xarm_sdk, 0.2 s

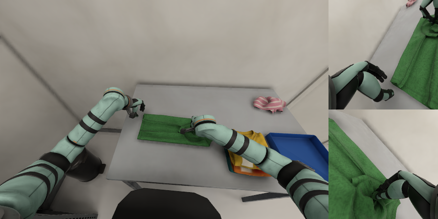R 470 -112 33, -1 0 -100, 100 -5 -1, 0, tips 13 34 106, 20 43 106, 4 43 106. L 517 172 86, 0 1 -100, -91 42 0, 30, tips 13 -18 104, 17 -61 106, 4 -60 105. Base. Camera 125 7 592, 64 6 -77, 8 -100 -1
right.set_servo_cartesian([470.4, -111.8, 33.4, -179.6, -0.1, 87.4])
right.set_gripper_position(0)
right.move_thumb(12.5, 33.5, 106.1)
right.move_index(19.6, 43.0, 105.8)
right.move_middle(3.6, 42.7, 106.3)
left.set_servo_cartesian([516.8, 172.4, 86.2, 179.7, 0.3, -115.1])
left.set_gripper_position(314)
left.move_thumb(12.7, -18.2, 104.3)
left.move_index(17.4, -60.7, 105.7)
left.move_middle(3.8, -60.4, 105.4)
base.move(0.0, 0.0, 0.0)

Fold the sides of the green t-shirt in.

right.set_servo_cartesian([477.2, -114.2, 40.9, -178.0, 0.1, 85.9])
right.move_thumb(14.0, 55.2, 98.4)
right.move_index(16.6, 30.2, 100.1)
right.move_middle(4.1, 35.2, 102.4)
left.set_servo_cartesian([516.9, 172.4, 86.1, 179.7, 0.3, -115.1])
left.set_gripper_position(315)
left.move_thumb(12.6, -18.1, 104.3)
left.move_index(17.4, -60.6, 105.8)
left.move_middle(4.0, -60.5, 105.3)
